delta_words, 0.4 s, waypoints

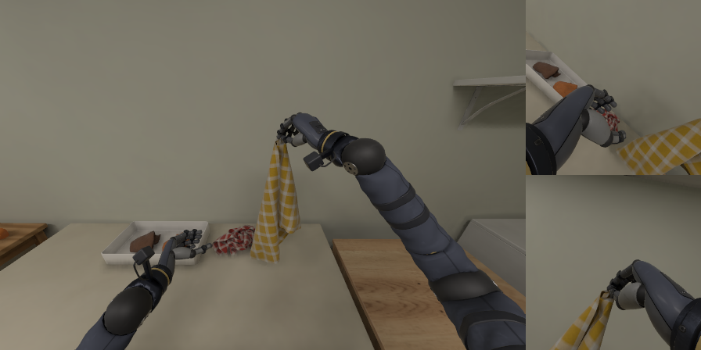R 56 118 493, -47 50 73, -28 -87 41, 0, tips 13 50 120, 20 56 125, 3 57 126, -13 51 122, -27 53 110. L -186 410 403, 71 24 66, 68 0 -73, 50, tips 15 -14 125, 21 -79 126, 4 -79 126, -13 -80 122, -28 -82 110. Base. Head 0 25. Camera 1510, 0 42 91, 100 0 0

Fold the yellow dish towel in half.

R right 0t507526484i499480490m501488494r500500500l500500500 L right 0 open 1t500500500i500500500m500500500r500500500l500500500 B500500500 E500500
